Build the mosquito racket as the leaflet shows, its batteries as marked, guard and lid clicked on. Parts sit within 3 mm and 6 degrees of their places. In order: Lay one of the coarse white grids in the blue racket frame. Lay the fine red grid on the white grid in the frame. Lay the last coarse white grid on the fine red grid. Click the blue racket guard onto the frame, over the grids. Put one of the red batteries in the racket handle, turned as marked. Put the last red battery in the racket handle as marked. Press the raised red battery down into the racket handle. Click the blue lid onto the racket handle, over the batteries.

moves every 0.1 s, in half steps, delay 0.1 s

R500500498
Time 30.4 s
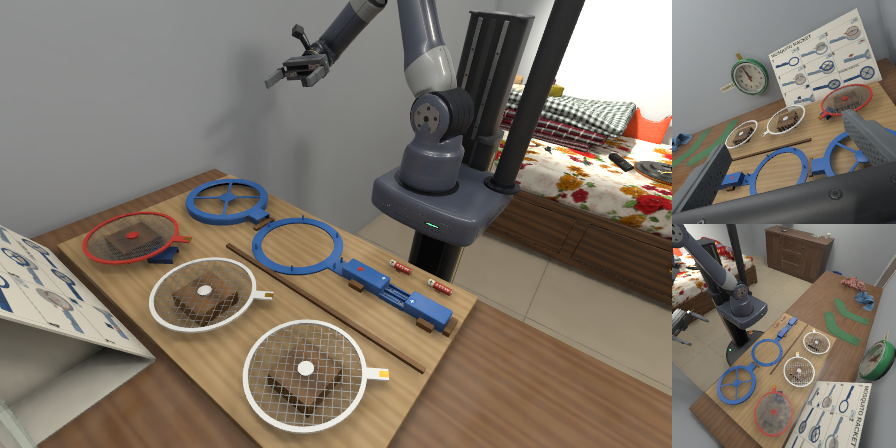C535 R475557479463518409411520541110e535484489

R502504484504496500500
R503510464508488500460
R504520436518476502460
R506528414530460505460
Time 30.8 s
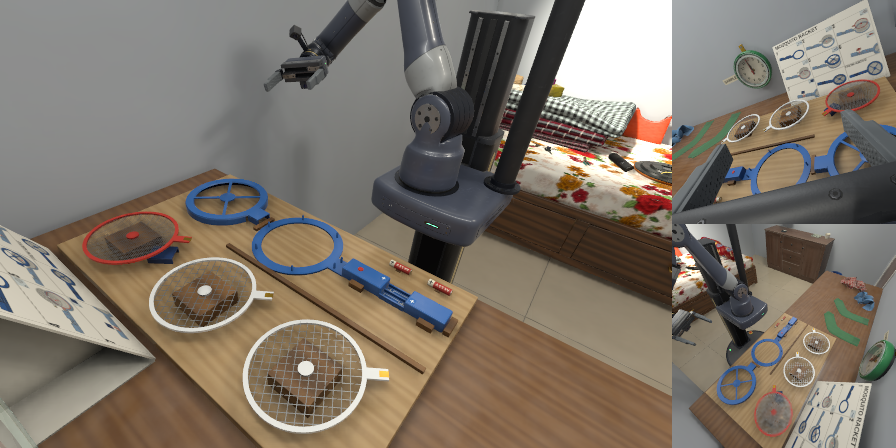C535 R475559476466520408409519537108e535484487

R509532398538440511460
R511536394544424515460
R511536398547414519460
R512534408545406525462
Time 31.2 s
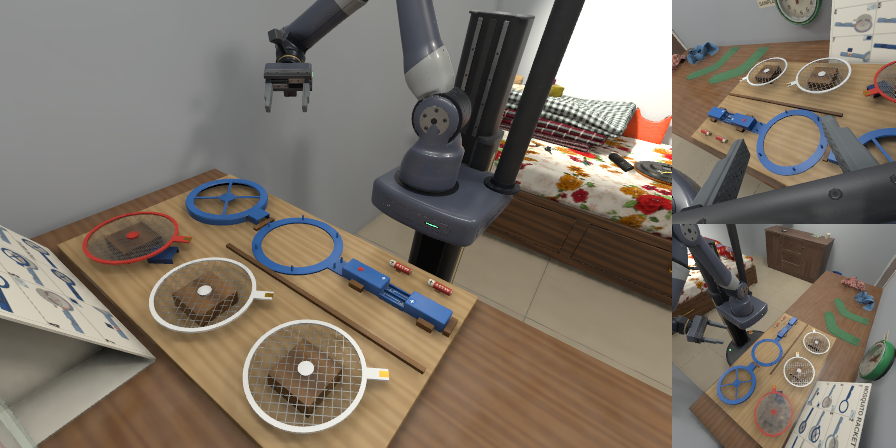C535 R477567452510548413400505492068e529482476

R512532416539400527500
R512530424533400527500
R510530430527396527500
R508526436521396525500
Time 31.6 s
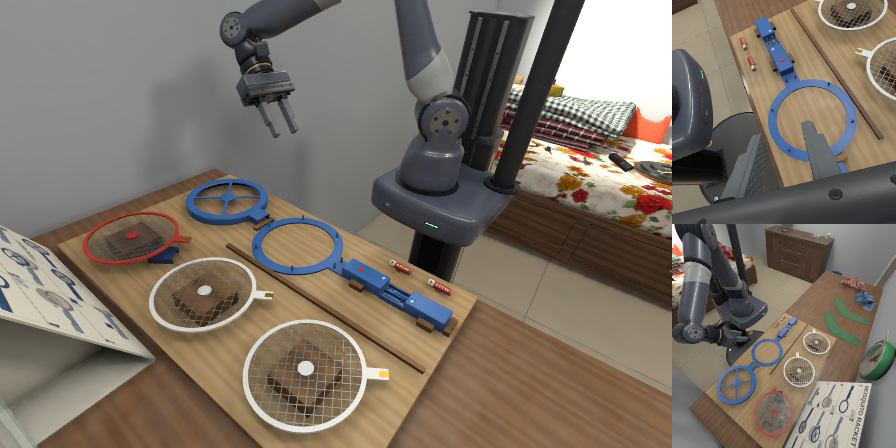C535 R479574434549575455434499425034e522483459

R508526440517396524500
R506526442515392522500
R505524446512392518500
R503524448510392516500
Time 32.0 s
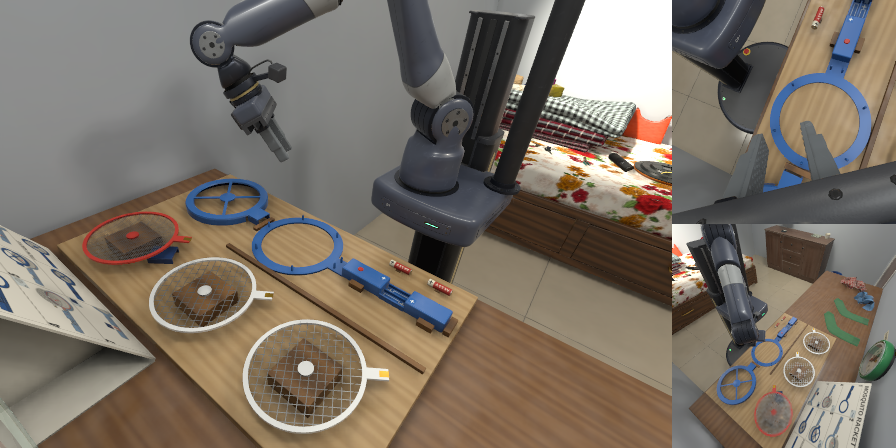C535 R480579422552585502498503400034e520486441

R501524448508392514500
R499524446508388510500
R497524446510390508500
R497524446510392506500
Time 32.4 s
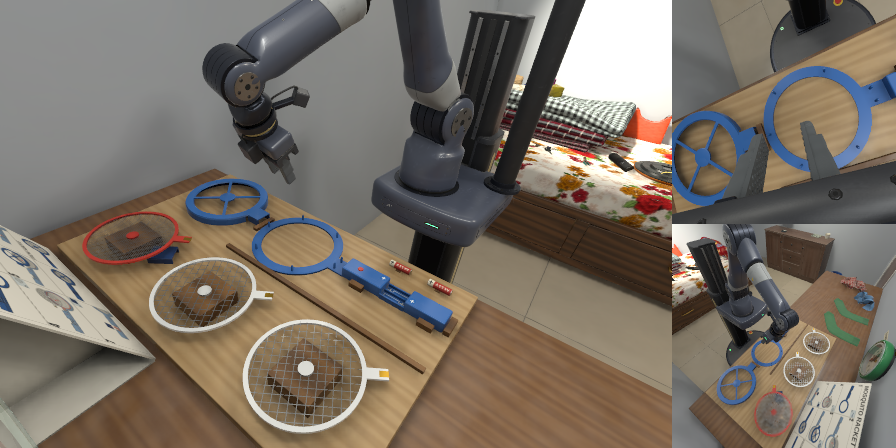C535 R480584410523588542572513432034e525487426

R496526442512390504500
R494526438514390504500
R492528436516392502500
R492530432518392502500
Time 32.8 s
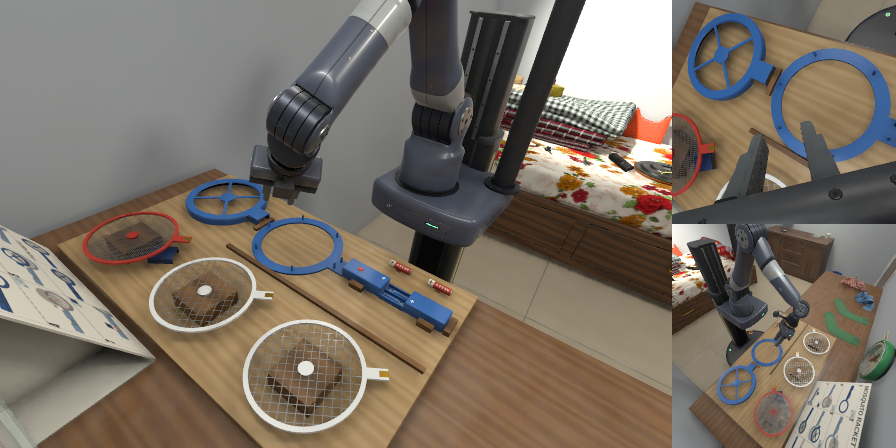C535 R478591394474582551596519519034e534487416

R494532426520392501500
R496536418520390503500
R494544414520398503500
R494550414522408503500
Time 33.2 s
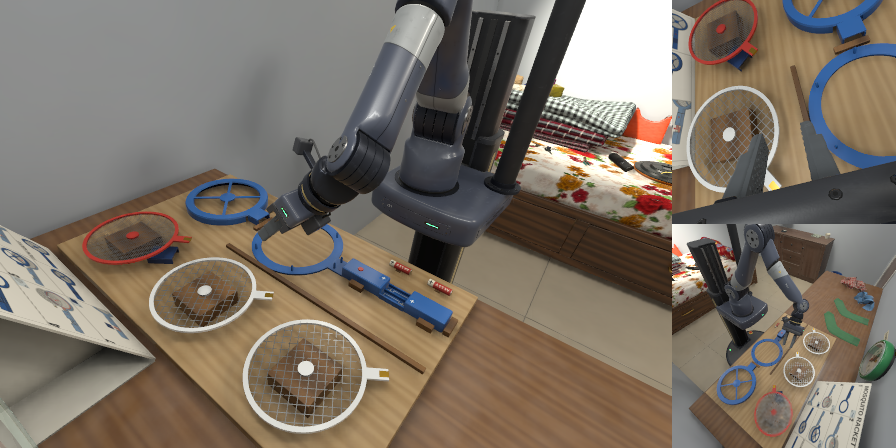C535 R477599377439574527550511586034e540488409

R492550430518428504500
R491544456510454504500
R491532478504476502500
hold
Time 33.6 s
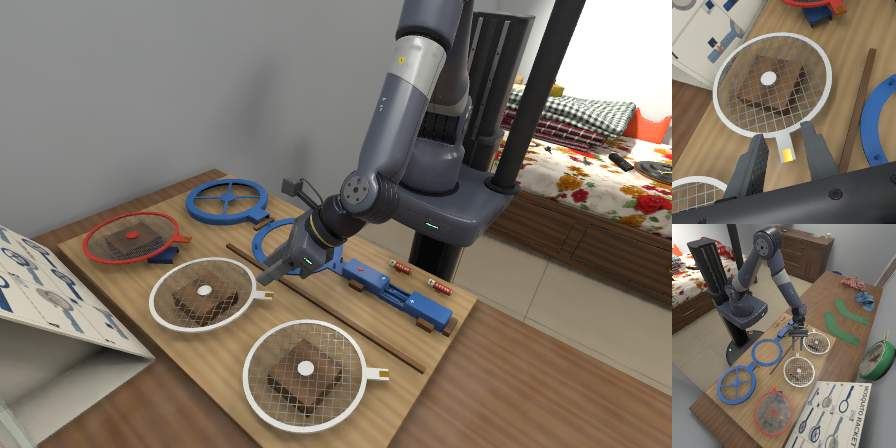C535 R476609363430571504505499600034e539494401

hold
R498498502
hold
R494508502
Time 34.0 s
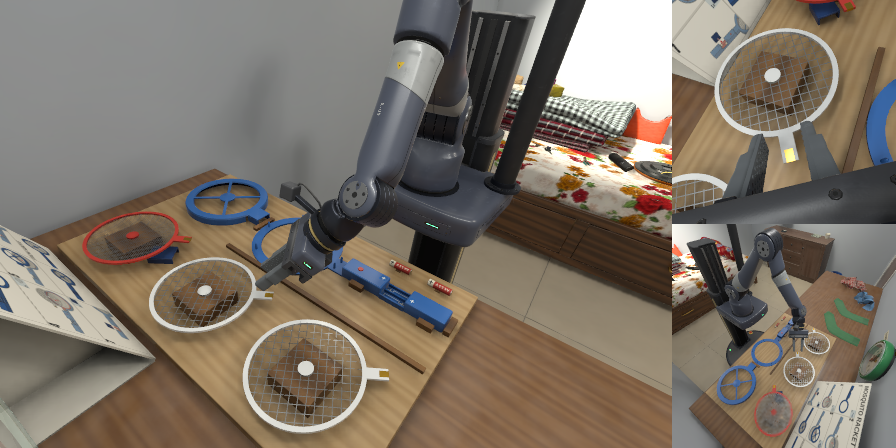C535 R475610363430571503504500600034e538495401

R484520500
R480530499500500502500
R482534498
R490528500
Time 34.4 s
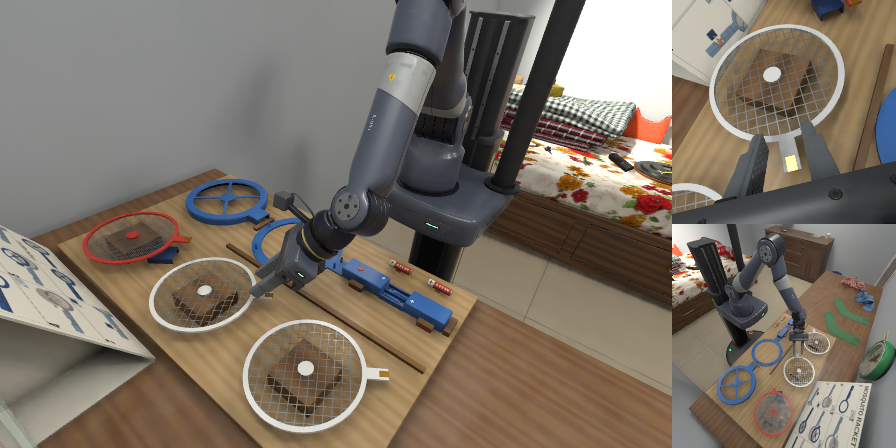C535 R472615362429570503504500600034e535499398

R494518500498502500500
R498510502
hold
hold
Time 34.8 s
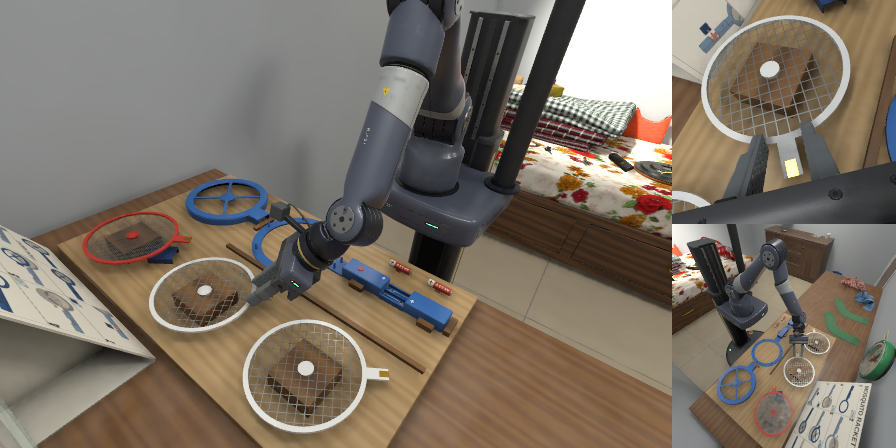C535 R471619362429570503505500600034e533502396

R502498502500500500466
hold
hold
R500500502
hold
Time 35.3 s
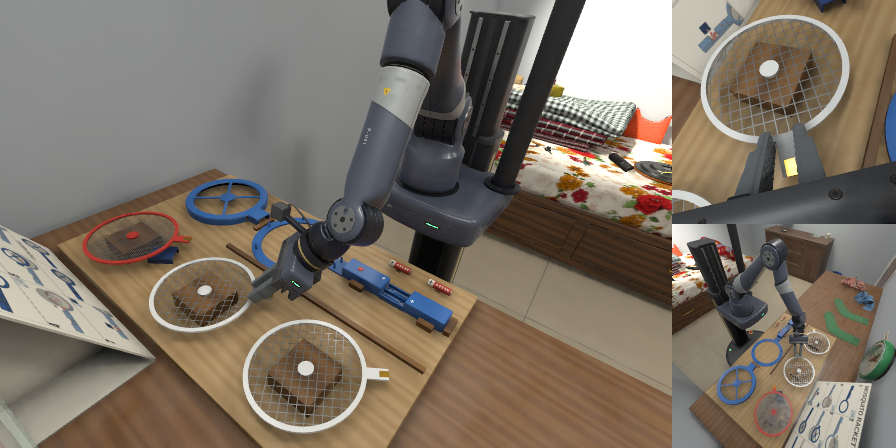C535 R471619362429570503505500600017e533502395

hold
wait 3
R500498502
R500490502
R502482504
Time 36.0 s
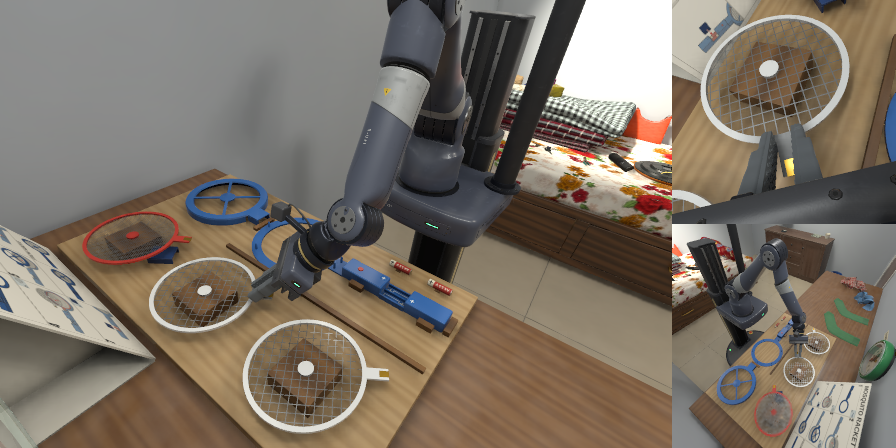C535 R471619362429570504505500600016e533502395

R515474520500506500500
R531472535500512500500
R547478553500522500500
R558490564500530500500
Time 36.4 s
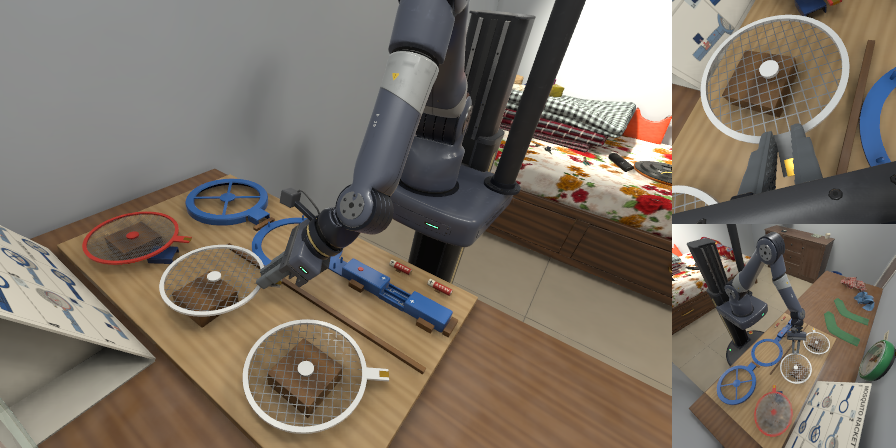C535 R476614367430571508511500599016e536498398

R558498564500534500500
R556502561500536500500
R554506561500538500500
R556508561502536500500
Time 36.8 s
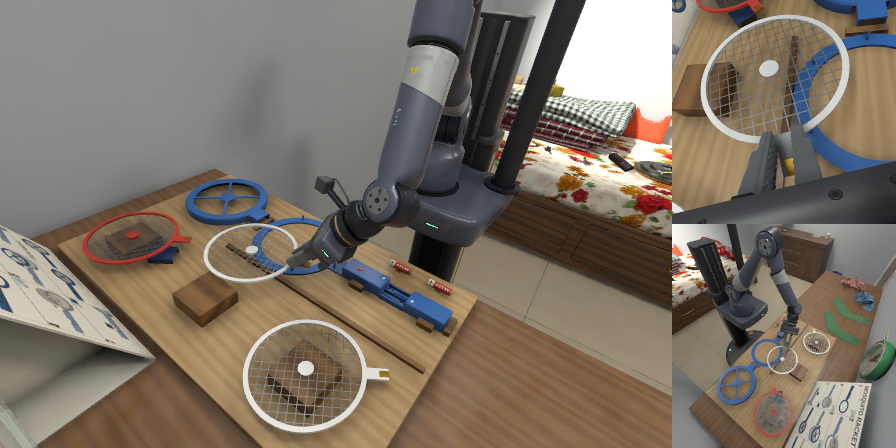C535 R488614381434571525537501593016e542495399

R556512563502534500500
R558516562500530500500
R545520551500522500500
R531520535500514498500
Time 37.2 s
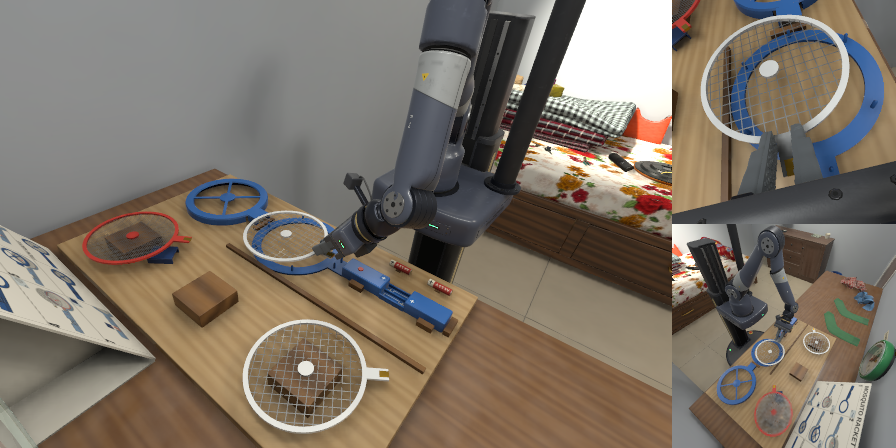C535 R501617394441570540557501582016e545495398

R515512520
hold
R500500502
hold
R500500500
R502506498
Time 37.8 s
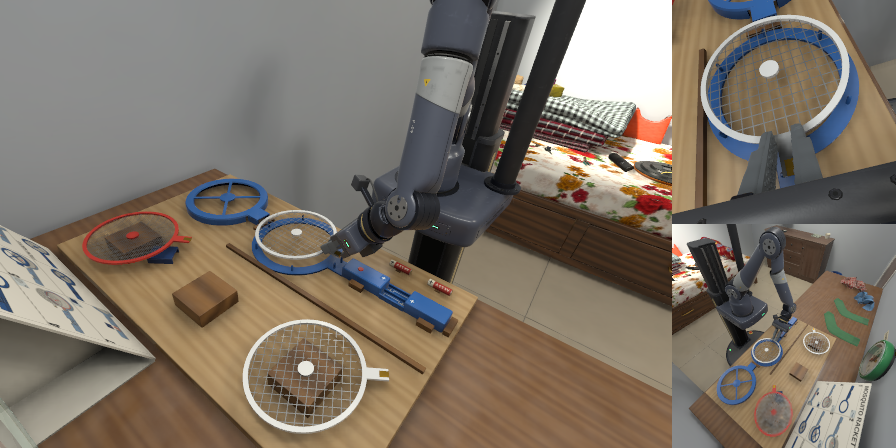C535 R504619397444571543561500579016e546496396

R506514496500502502500
R504516498
R500512500
R500512500
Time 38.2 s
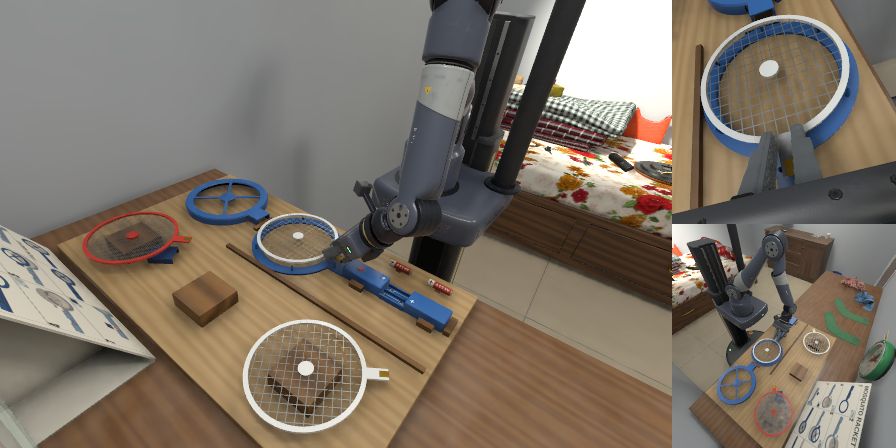C535 R504621396444570543561501579016e546498394

R500512500
R500512502
R500510502500500500510
R500506502
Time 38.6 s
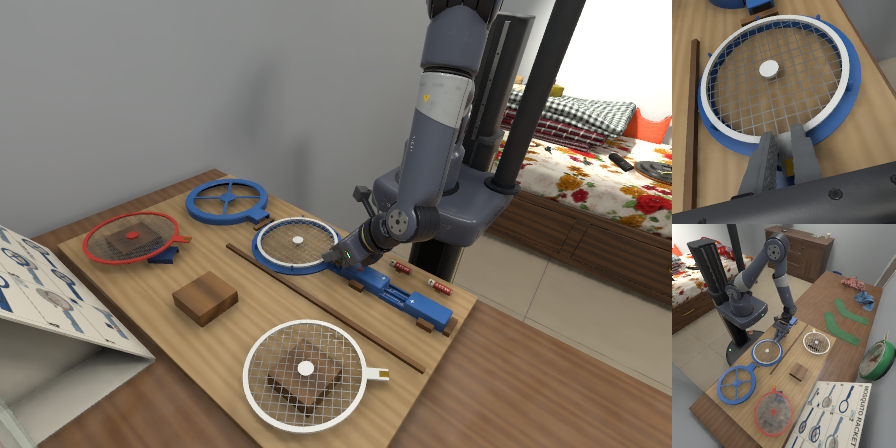C535 R504624396444570543561501579016e545501392

hold
hold
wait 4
R498498504
hold
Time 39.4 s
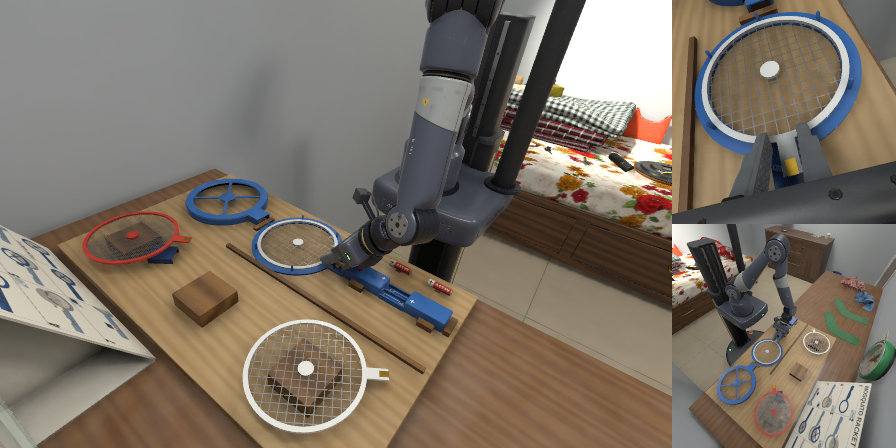C535 R504625396444570543561501579026e545501391

hold
hold
R500486502
R496472502
R476466503498496500500
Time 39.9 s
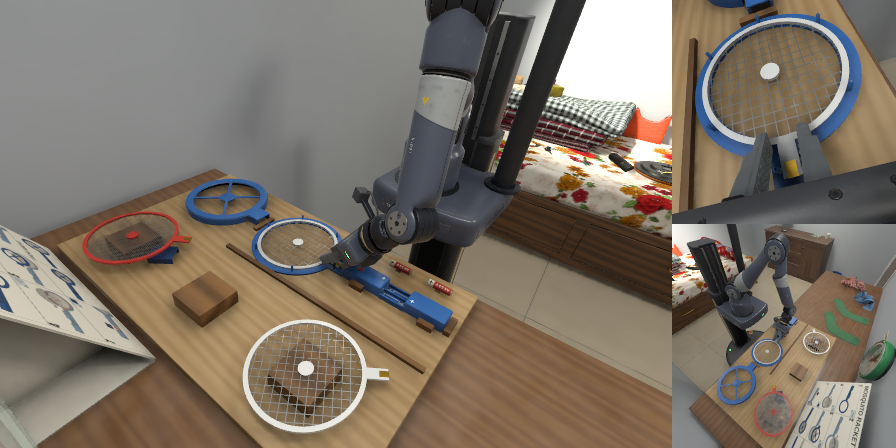C535 R504624396444570543561501579026e545500392

R452466503500494500507
R426470504500488502500
R408476504500482502500
R398480505502476502500
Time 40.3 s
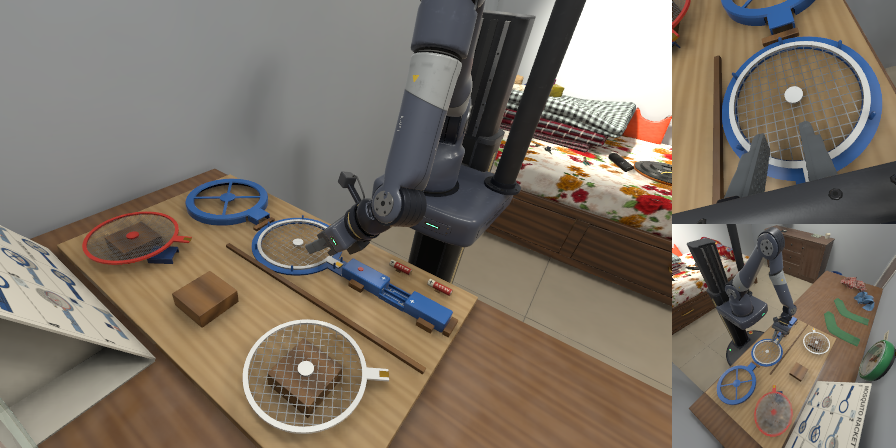C535 R494617397441570540557501582033e541495399

R396482503502474504500
R398486503500472506500
R398488503500468506500
R394490503500468504500
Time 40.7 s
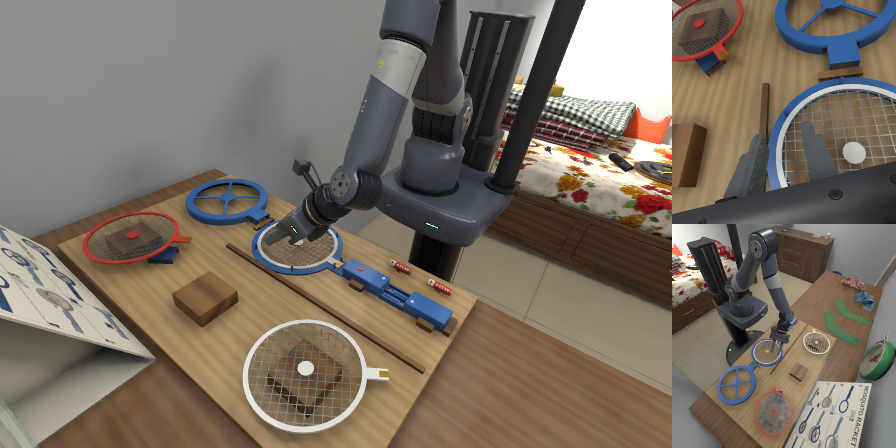C535 R472613397433568529541501591033e531494406

R394492503502470504500
R396494503502470504500
R396496503500472504500
R400498503500478504500
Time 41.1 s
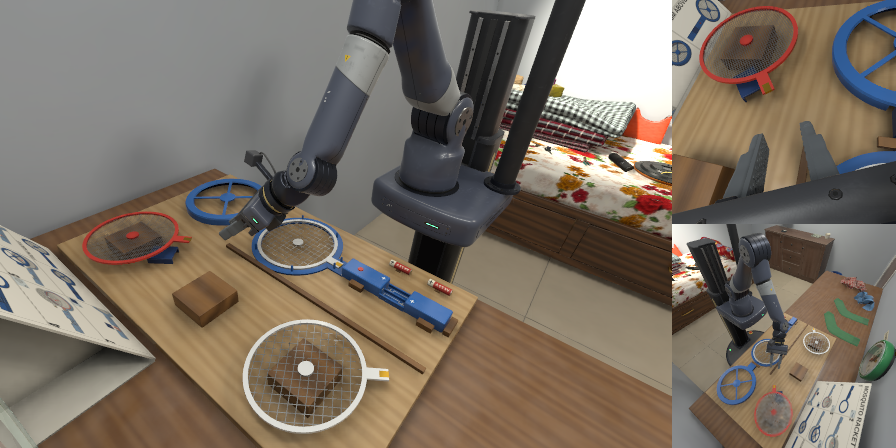C535 R449611398426566514520500598033e520496414

R406502502500482502500
R426508502500486502500
R448512501500492502500
R476508501
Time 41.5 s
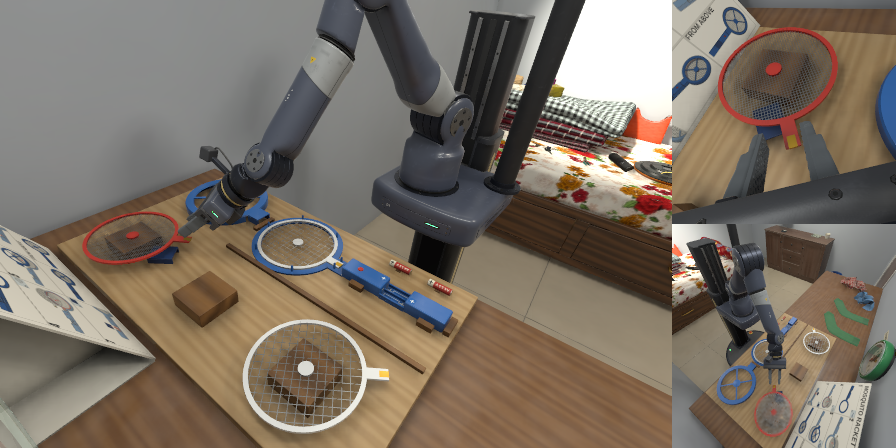C535 R429612399424565504506500600033e510500419

R492500500
hold
hold
hold
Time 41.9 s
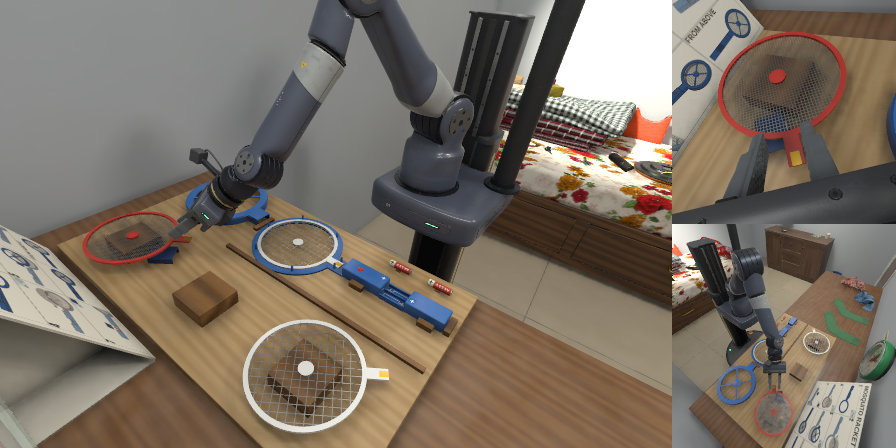C535 R425613399424565503505500600033e508502420

hold
R504500500
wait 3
R494508504
R488518506
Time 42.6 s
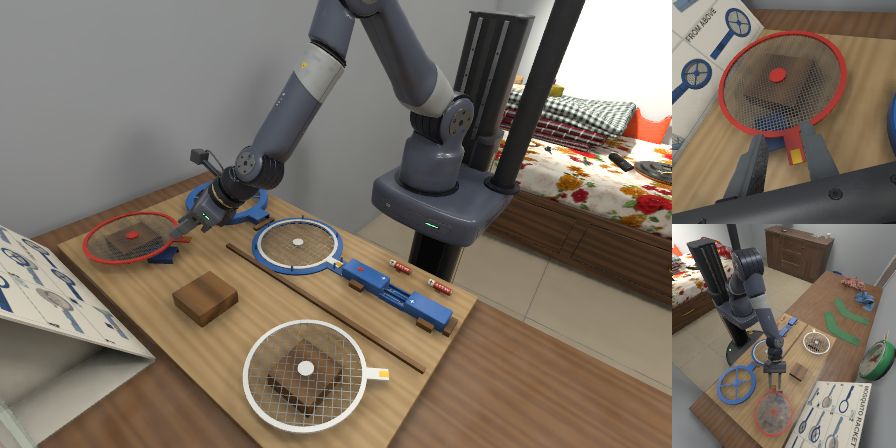C535 R426613399424565503505500600033e508502419

R488522506
R490520506500498502500
R496516504
R498508502
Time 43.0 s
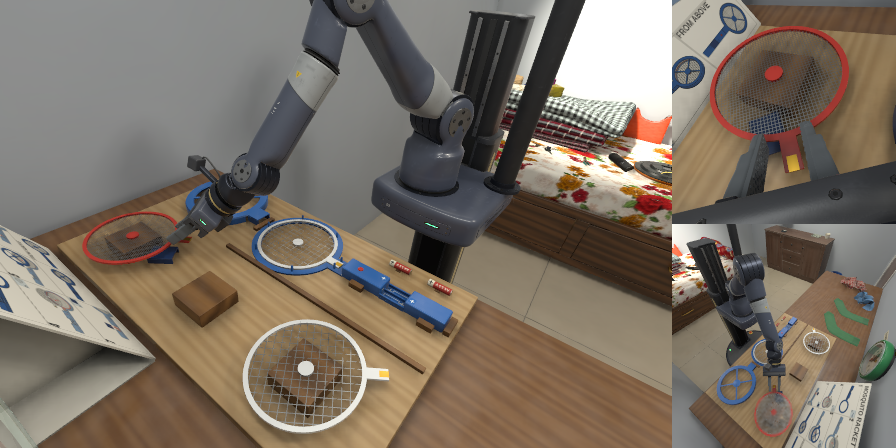C535 R423618400423564503504500600033e505506419

R500502500
hold
R502500502500500500466
hold
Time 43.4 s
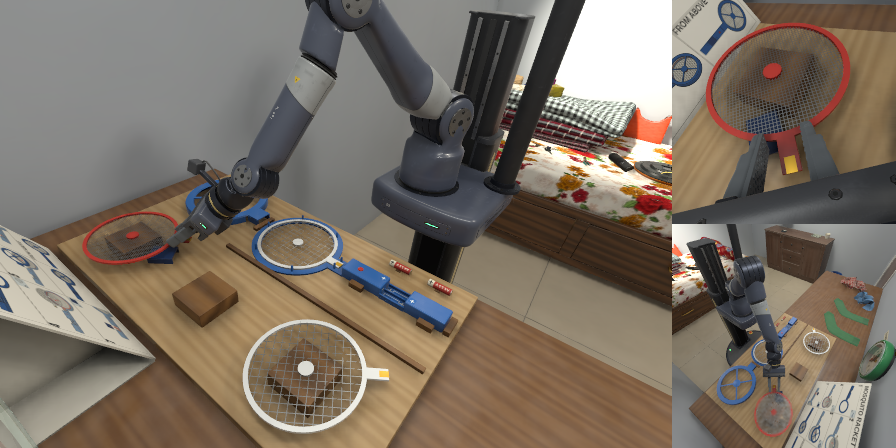C535 R423619400423564503504500600033e504507419

hold
hold
hold
hold
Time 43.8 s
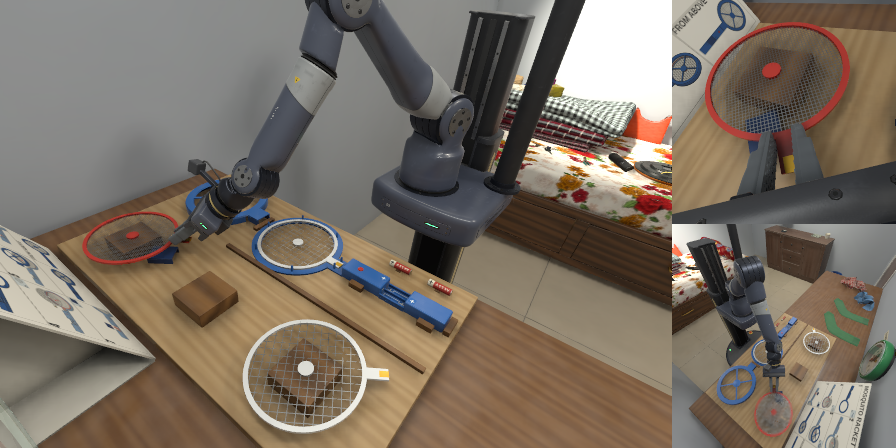C535 R423619400423564503504500600017e504507419

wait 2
R500490500
R506480500500502500500
R528474501500504500500
R554474501500506500500
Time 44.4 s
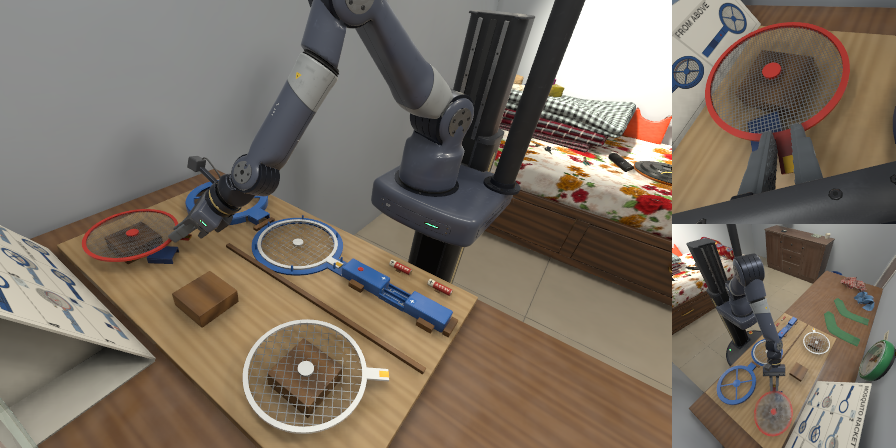C535 R424617400423564504505500600016e505506419

R580480498500512500500
R600488497500518500500
R610494497500524500500
R610498497500528500500
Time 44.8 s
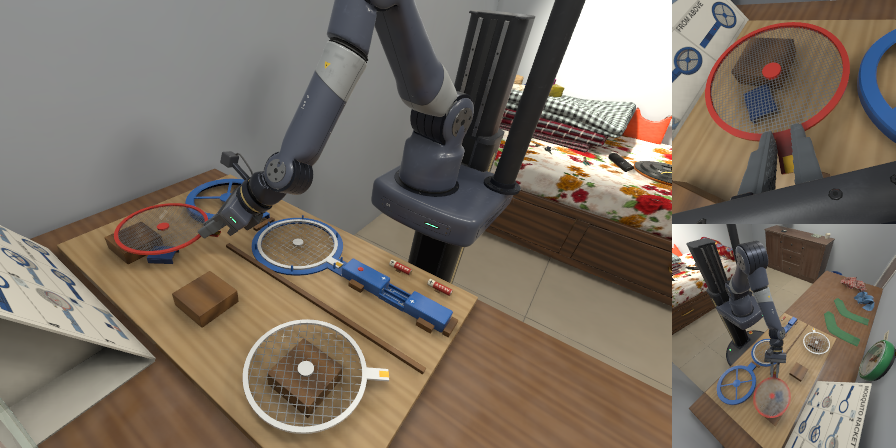C535 R442613399424564511515500599016e514499416

R610502499502528500500
R610504499502530500500
R608504497500530498500
R610506497500530498500
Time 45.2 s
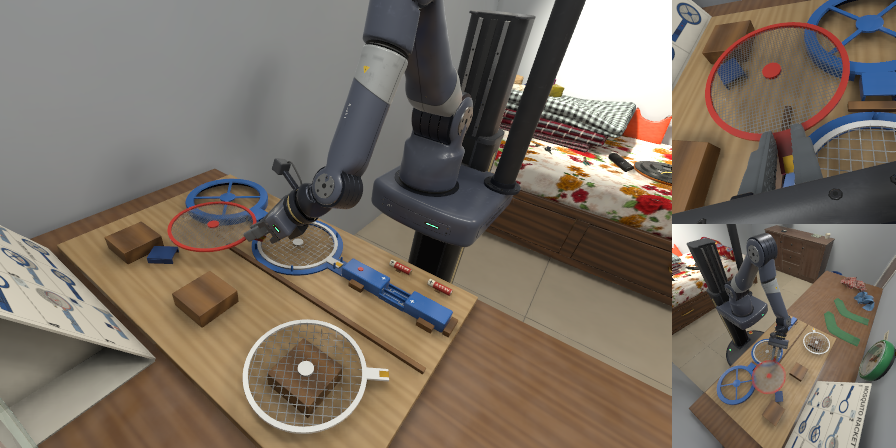C535 R466614398428564527536500593016e526497407

R610508497500530500500
R606512497500528500500
R606514497500522498500
R600516497500518498500
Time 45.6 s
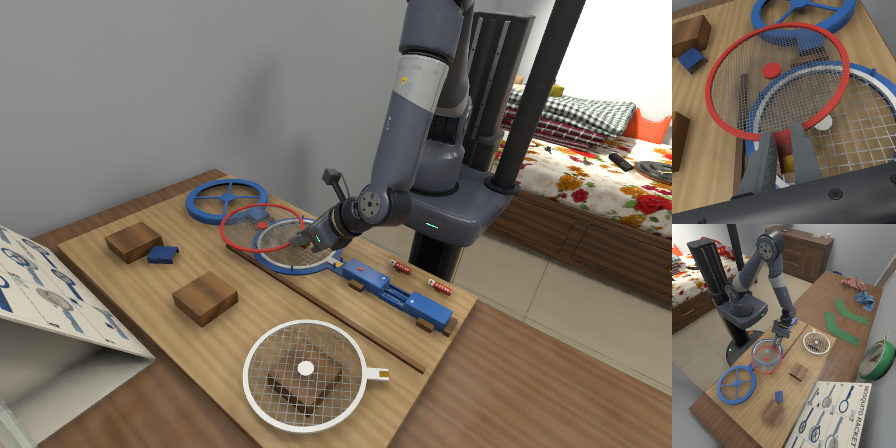C535 R490615397435564541554500584016e538497399

R576516498500514500500
R554516499500508500500
R528512501
hold
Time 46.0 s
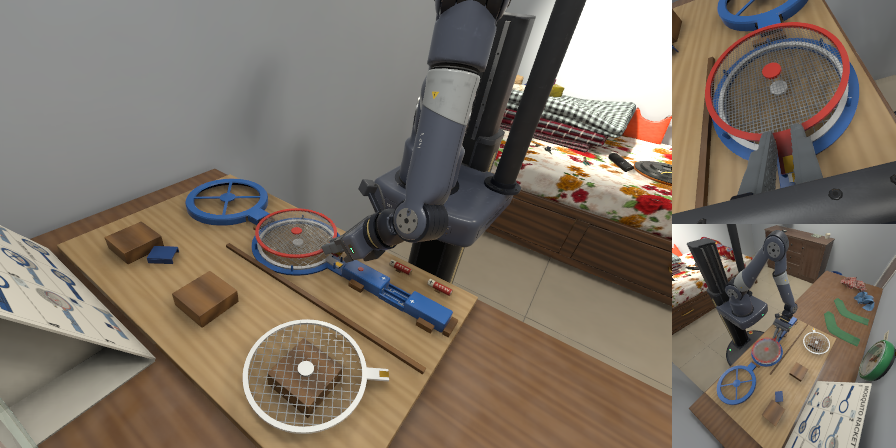C535 R505619396439564546560500580016e548499393

hold
hold
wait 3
R498500500
hold
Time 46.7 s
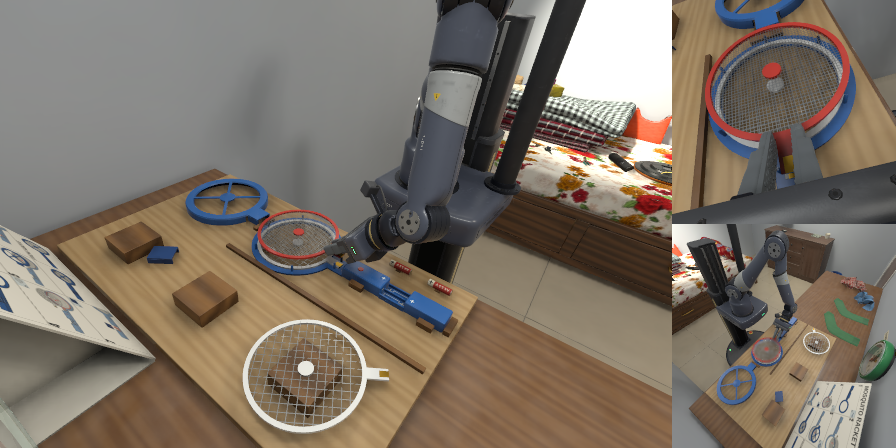C535 R505619396439564546560500580016e548499392

R498498502
hold
hold
R498508502498500500500
R498516500
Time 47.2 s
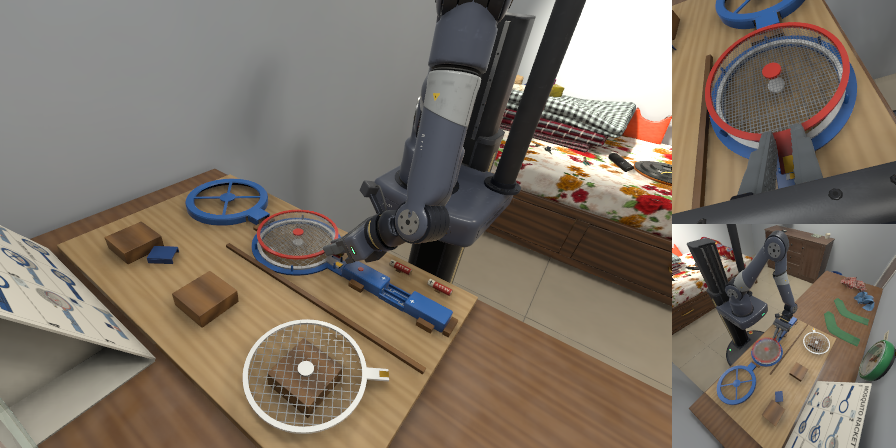C535 R505619396439564546560500580016e548499392

R500516500
R500514500
R500512500
R500512502500500500510
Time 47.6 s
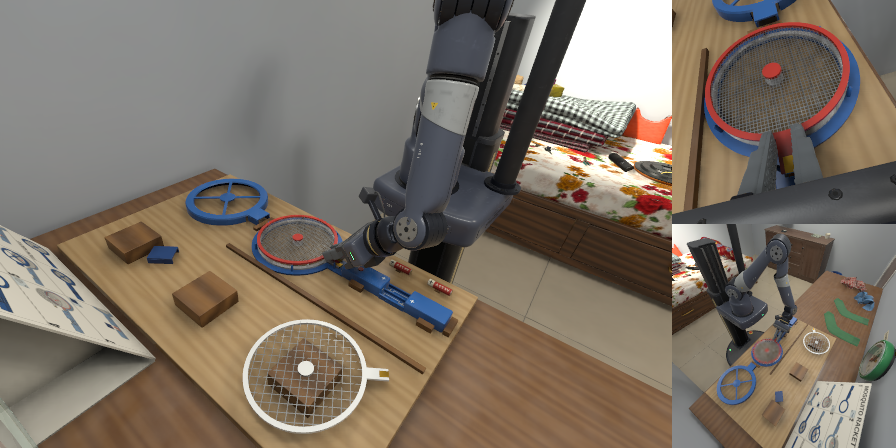C535 R505622396439564546560501580016e547502390

R500508502
hold
hold
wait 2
R500486502
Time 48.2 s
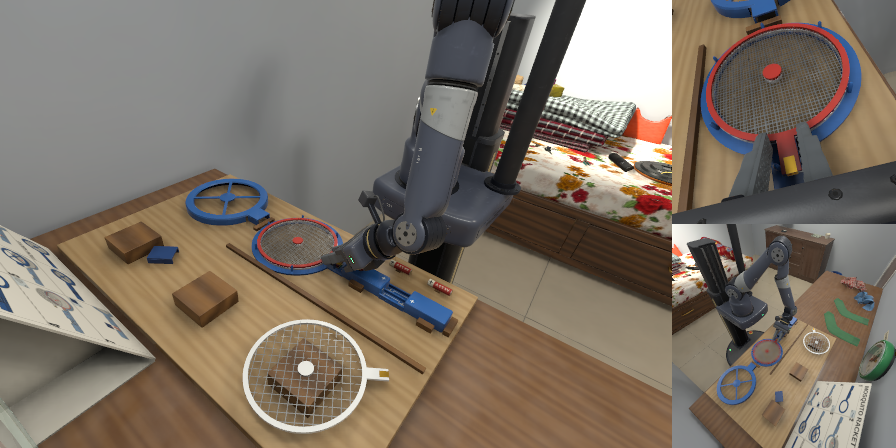C535 R505624396439564546560501580026e547504388

R500474498
R506468482498498500500
R511468462500494500507
R516470438500488500500
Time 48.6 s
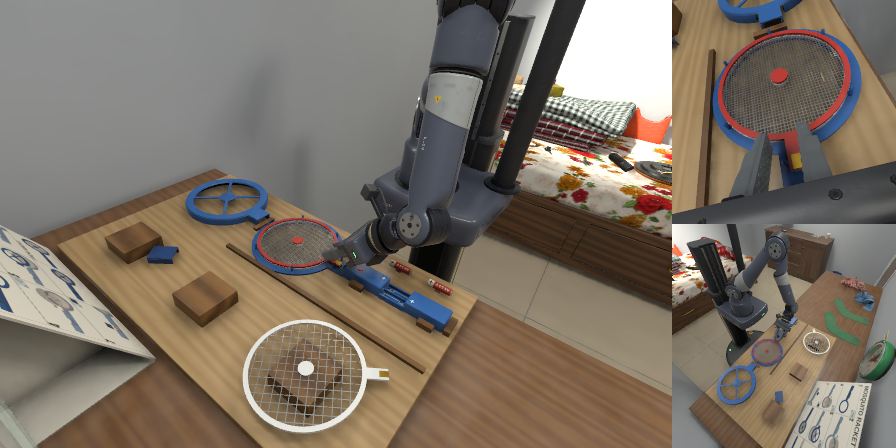C535 R505619393438565545559501580026e548500391

R520476419500482498500
R524480411500476498500
R524482409500474498500
R524486407498472498500
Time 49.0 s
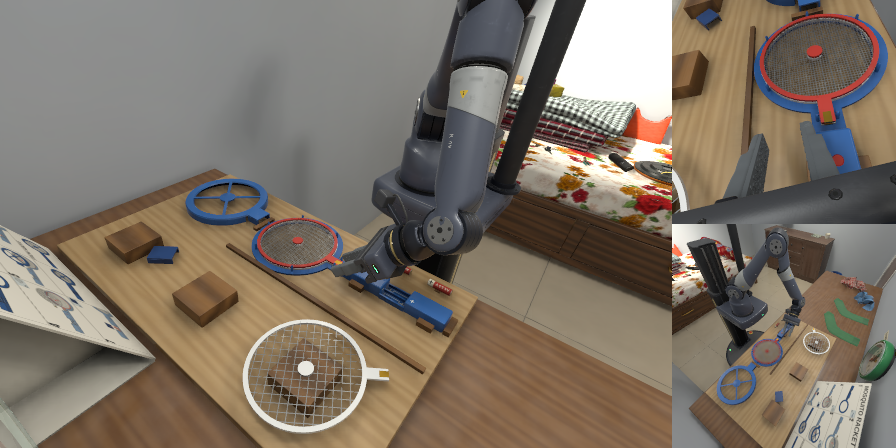C535 R510614375433565536547500588033e555499391

R523488405498470498500
R523490405500468500500
R523490405500470500500
R523492405498472498500
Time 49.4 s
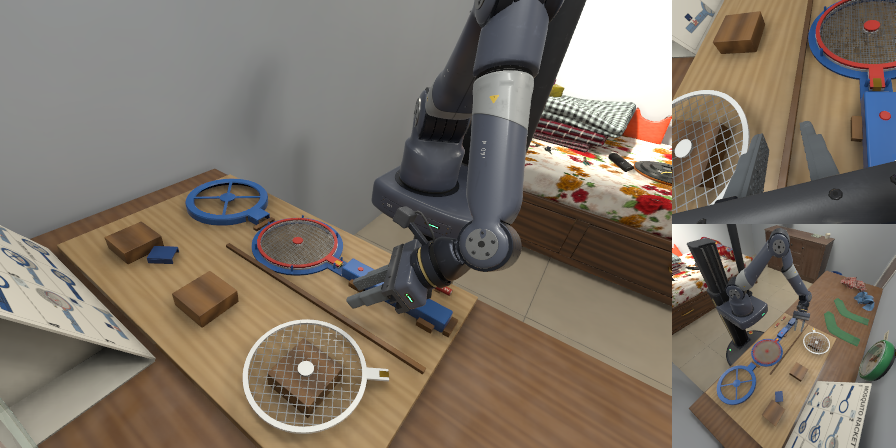C535 R516612354427566520526500596033e561500389

R521494405498474498500
R520498409498478498500
R518502419498482498500
R512506438498488500500
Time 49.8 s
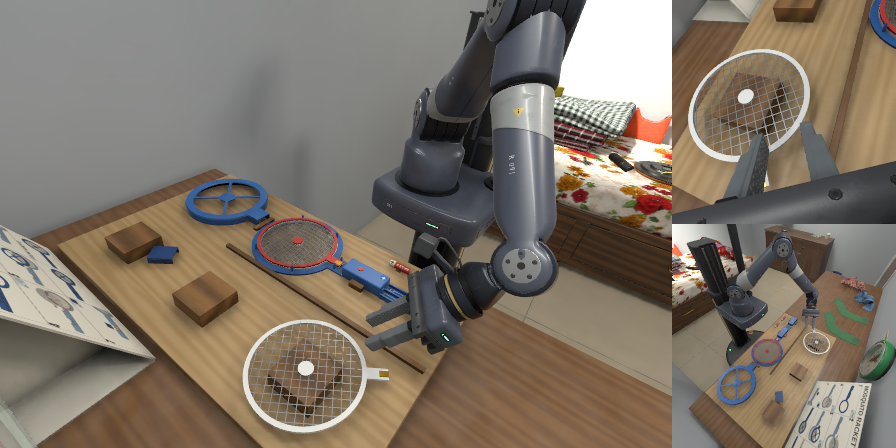C535 R520611334426567507509500600033e565505385

R507510458500492500500
R501506480
hold
hold
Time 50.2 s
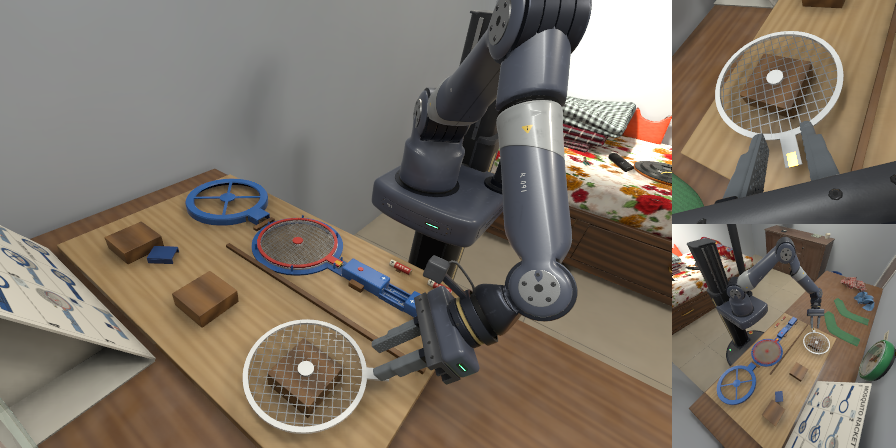C535 R522612325426567503504500600033e566509381

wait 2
R500500502
R496506502
R490516502
R488522502
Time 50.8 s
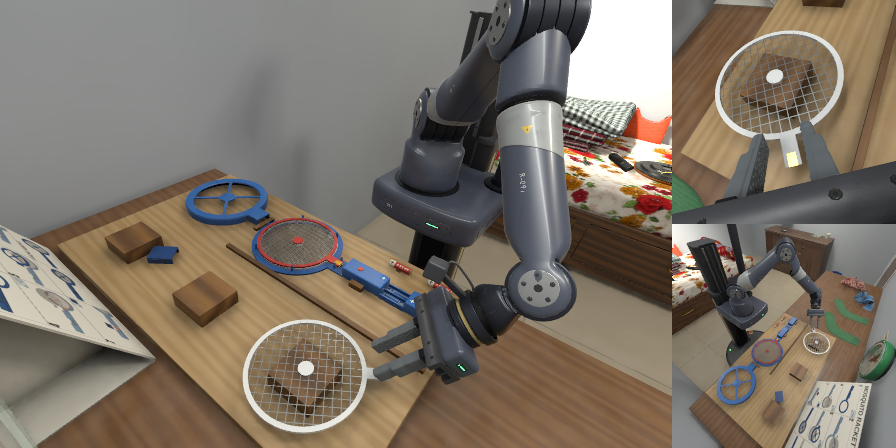C535 R522613325426567503504500600033e566510381

R490524502
R492520502
R496516502498502500500
R500508502
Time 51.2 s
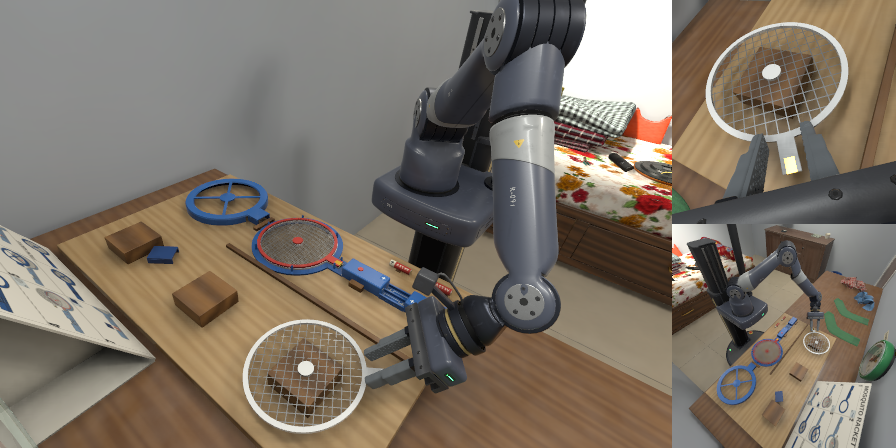C535 R519618325426567503504500600033e565513378

R500502502500500500500
hold
hold
R500498502500500500466
hold
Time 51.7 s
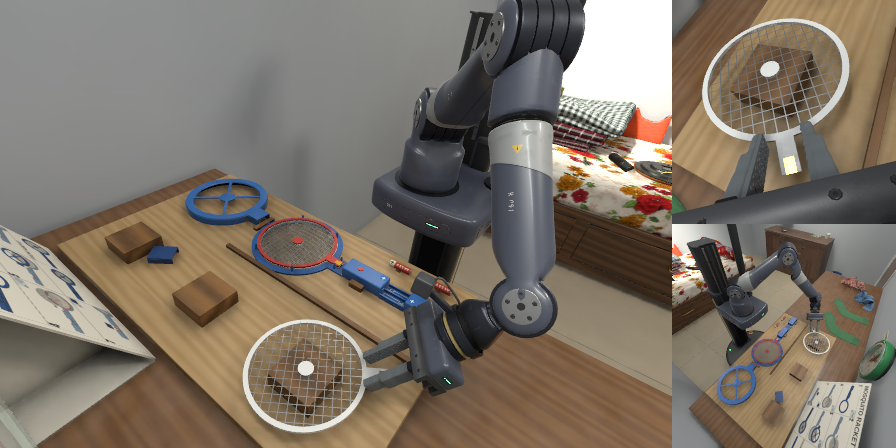C535 R519619325426567503505500600033e565514378

hold
hold
hold
hold
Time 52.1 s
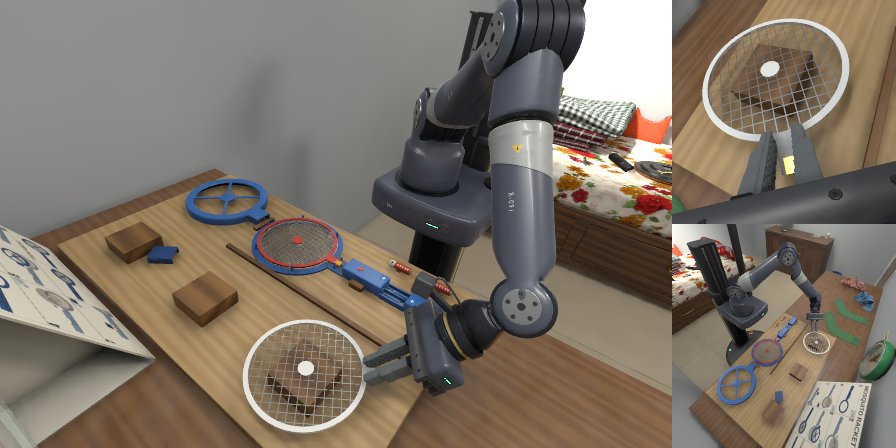C535 R519619325426567503505500600017e565514378

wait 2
R500490502
R498482506
R493474528500504500500
R487474556500510500500
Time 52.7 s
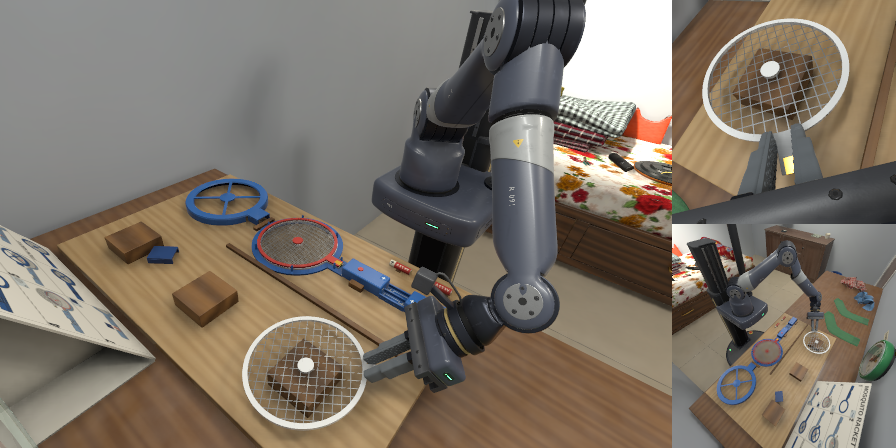C535 R519617326426567504505500600016e565513379

R482478585500516500500
R479488603500522500500
R477496611500528500500
R479500611500532500500
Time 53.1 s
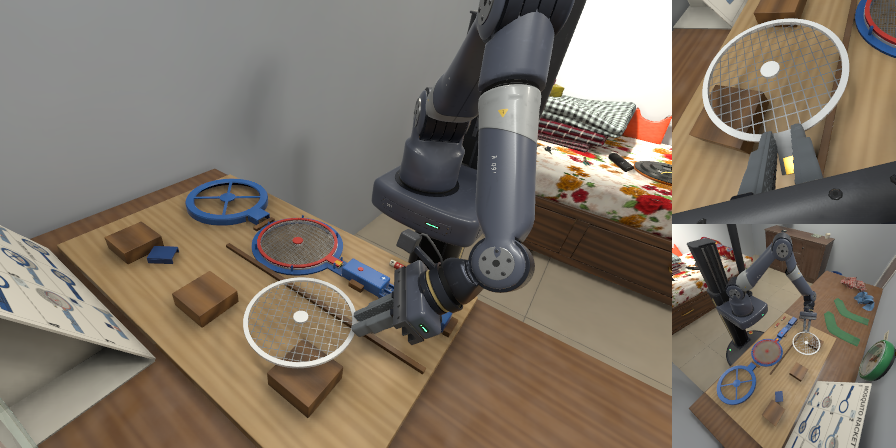C535 R515614345427567513518501598016e562504385

R477502615500536500500
R477504613500536500500
R477506611502534500500
R479510611502532500500
